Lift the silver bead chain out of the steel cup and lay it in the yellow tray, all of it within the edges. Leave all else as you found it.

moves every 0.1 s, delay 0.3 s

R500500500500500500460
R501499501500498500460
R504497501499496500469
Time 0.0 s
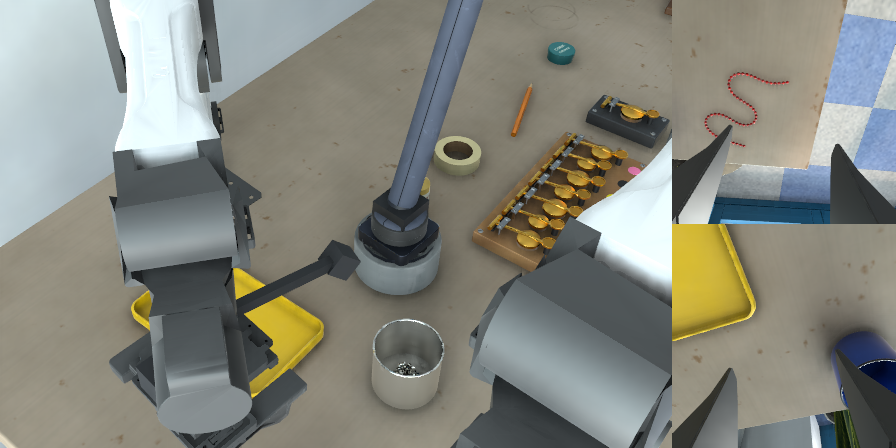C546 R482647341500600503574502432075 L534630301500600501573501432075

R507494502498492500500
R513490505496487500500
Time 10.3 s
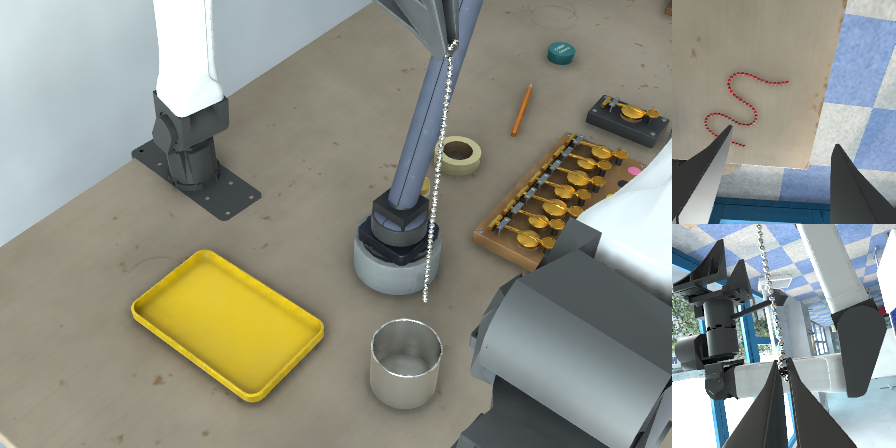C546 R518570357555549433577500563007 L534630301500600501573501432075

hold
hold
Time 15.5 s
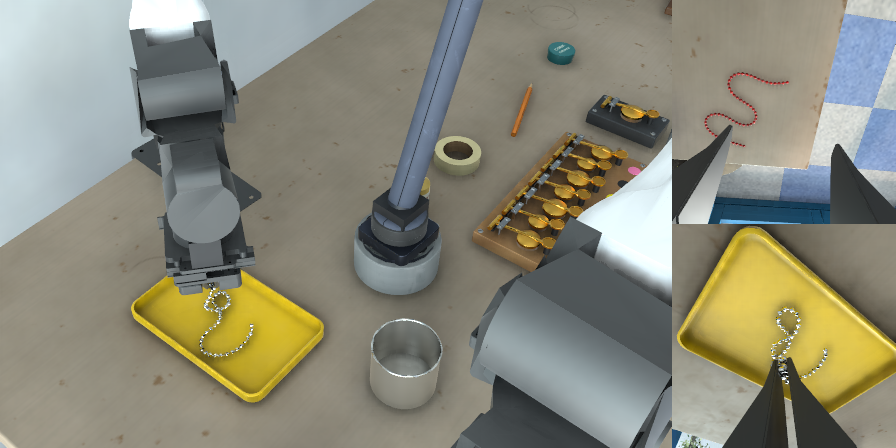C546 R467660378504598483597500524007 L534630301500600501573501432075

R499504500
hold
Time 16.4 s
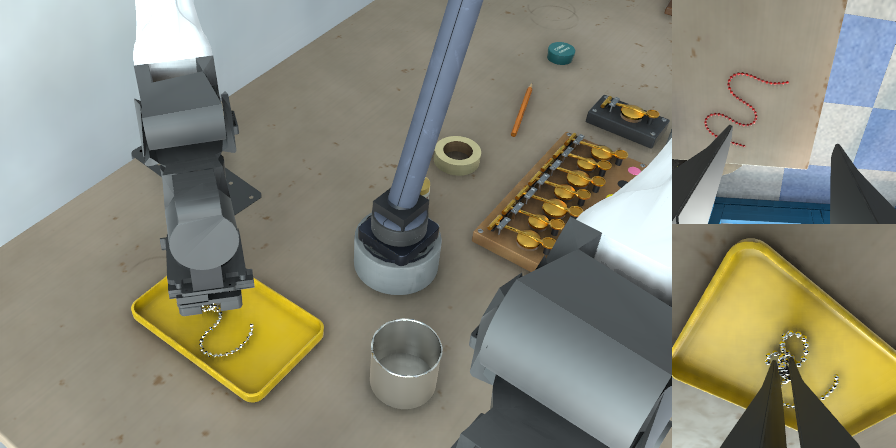C546 R467665379504598483597500524020 L534630301500600501573501432075

R499495500
R499485502501500500537
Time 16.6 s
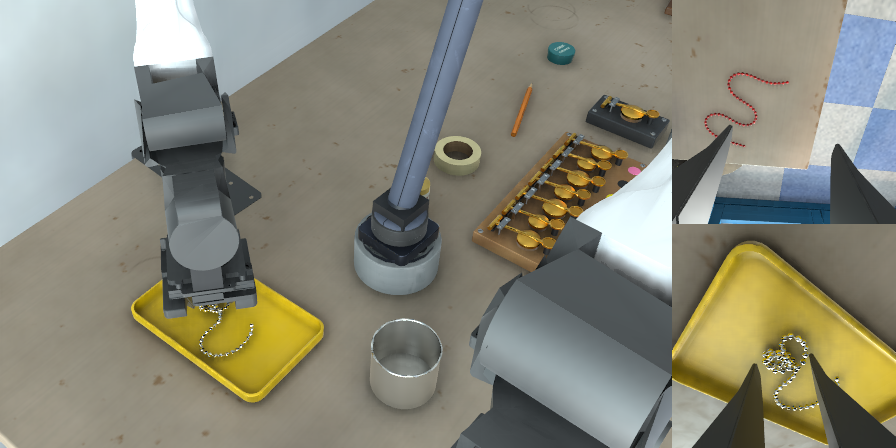C546 R467665379504598483597500524038 L534630301500600501573501432075

R499471505503500501500
R497460510505500502500
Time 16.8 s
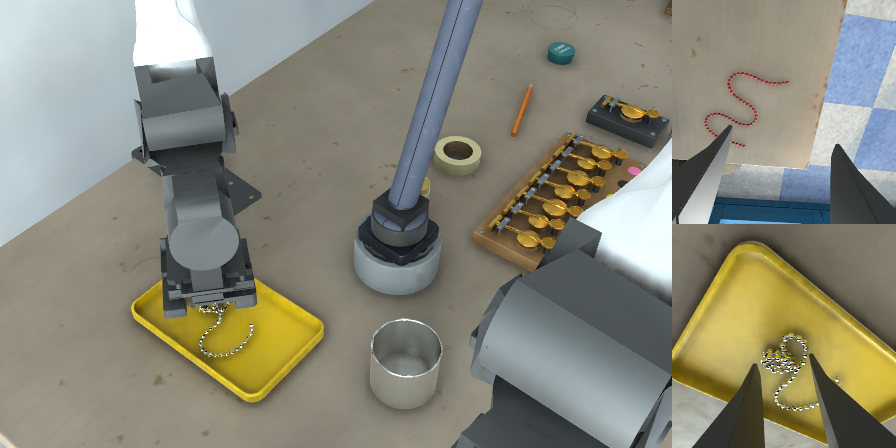C546 R467665379504598483597500523038 L534630301500600501573501432075

R495455518508500502500
R495459522509500502500
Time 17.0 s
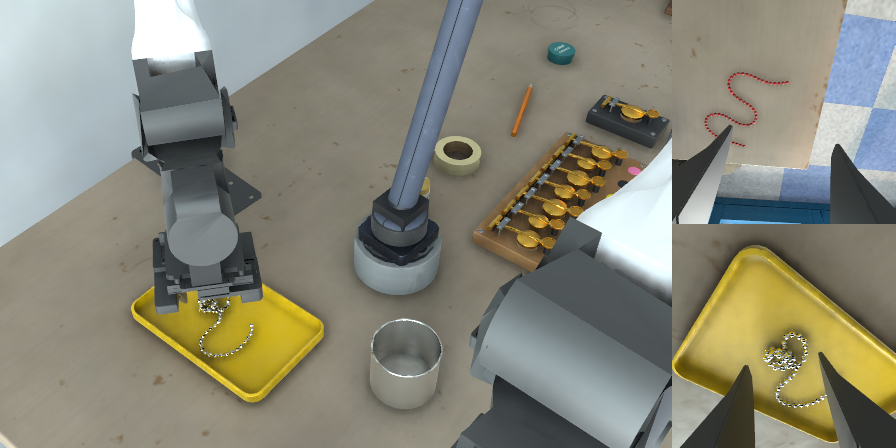C546 R467662380504599485597500524062 L534630301500600501573501432075

R496467519508500502500
R497477512505501501500
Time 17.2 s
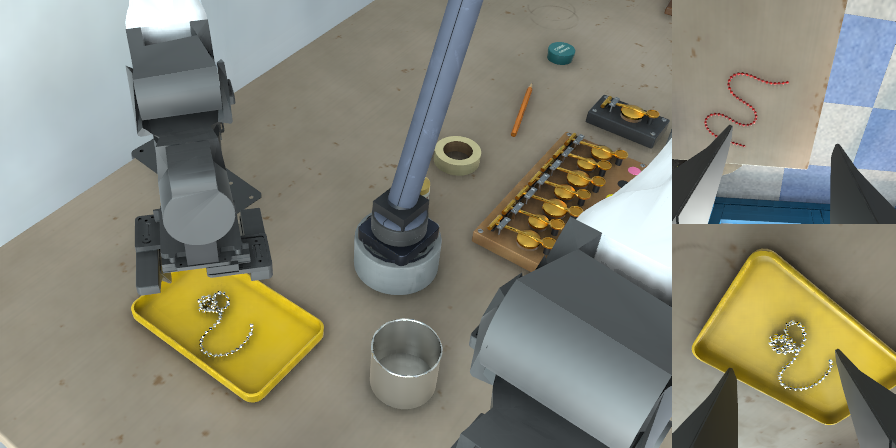C546 R466654382503599489597500524075 L534630301500600501573501432075

R500487506
R500494502500500500500
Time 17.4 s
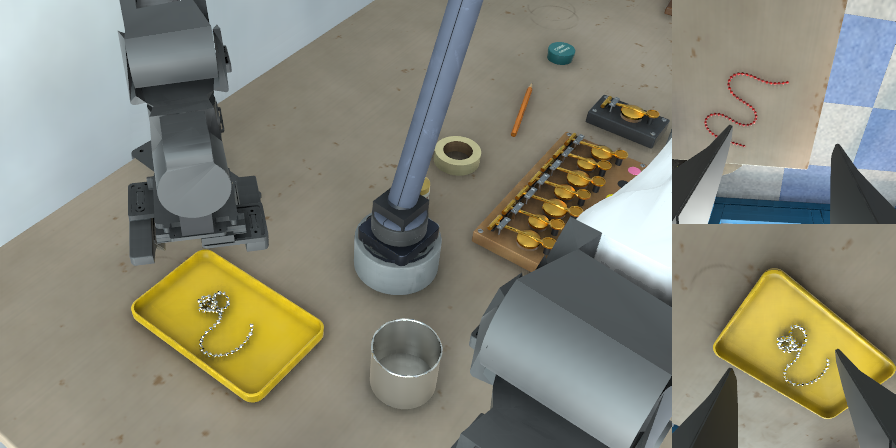C546 R465646387501600496597500524075 L534630301500600501573501432075

R500498500
hold
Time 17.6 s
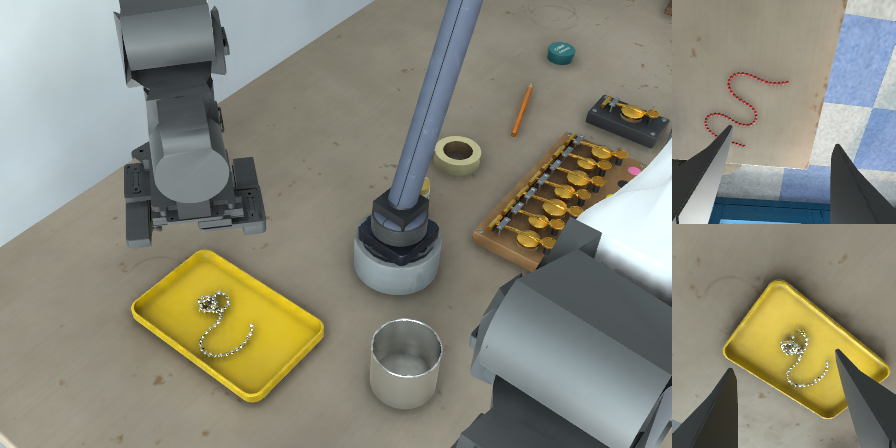C546 R464642389501600499597500523075 L534630301500600501573501432075

hold
hold
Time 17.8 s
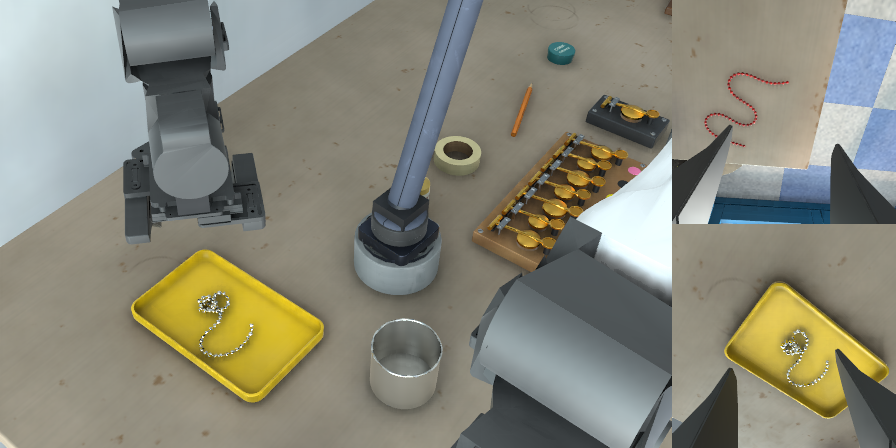C546 R464642389500600499597500523075 L534630301500600501573501432075

hold
hold
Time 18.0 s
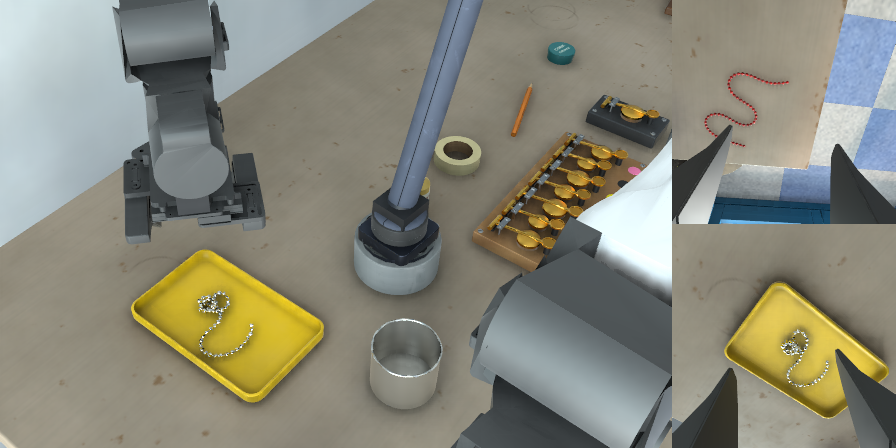C546 R464642389500600499597500523075 L534630301500600501573501432075

hold
hold
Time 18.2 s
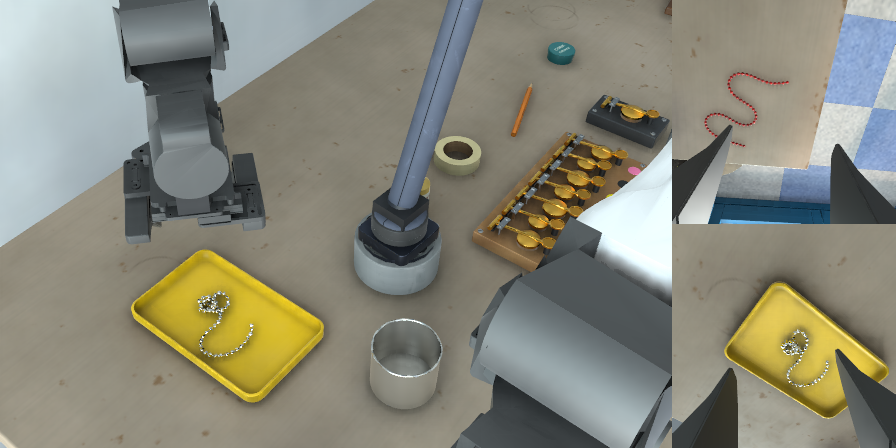C546 R464642389500600499597500523075 L534630301500600501573501432075

hold
hold
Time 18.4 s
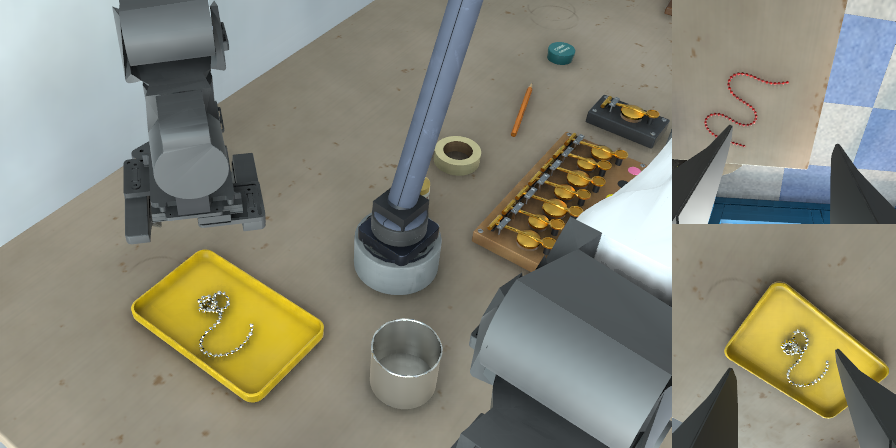C546 R464642389500600499597500523075 L534630301500600501573501432075

done
